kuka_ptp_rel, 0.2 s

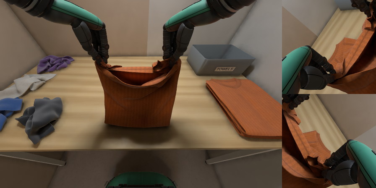R joints 100 48 -51 125 82 -93 42, 441 -84 265, 4 2 -100, 86 52 4, 0, tips 15 38 125, 22 53 127, 1 52 125, -13 49 123, -28 49 109. L joints 94 52 -43 126 82 -95 38, 443 115 268, 4 -2 -100, -87 50 -5, 0, tips 13 -43 124, 22 -53 126, 1 -53 126, -13 -47 122, -27 -49 109. Torso joints 163. Base. Head 0 34. Camera 187 0 402, 67 0 -74, 0 -100 0

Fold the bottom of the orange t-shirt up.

R: PTP_REL {A1 -0.53, A2 -0.17, A3 -0.48, A4 -0.82, A5 -1.06, A6 0.73, A7 -0.91}
R: GRIP(0.2)
L: PTP_REL {A1 -0.54, A2 -0.11, A3 -0.46, A4 -0.82, A5 -1.03, A6 0.78, A7 -0.99}
L: GRIP(0.4)
